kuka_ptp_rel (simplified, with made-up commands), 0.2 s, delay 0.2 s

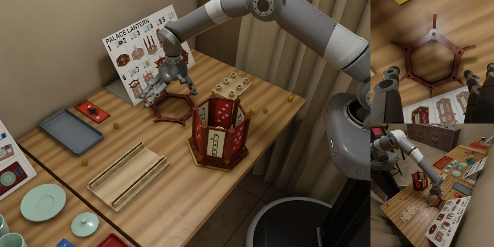R joints 24 61 0 68 -16 60 -70, 687 -275 68, -1 0 -100, 86 50 -1, 152, tips 0 -93 176, 30 124 157, 0 91 178, -30 124 157. Torso joints 806. Base. Camera 488 805 969, 10 -71 -69, -99 -15 2

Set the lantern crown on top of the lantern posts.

PTP_REL {A1 0.01, A2 0.07, A3 0.00, A4 -0.11, A5 -0.01, A6 0.07, A7 -0.04}
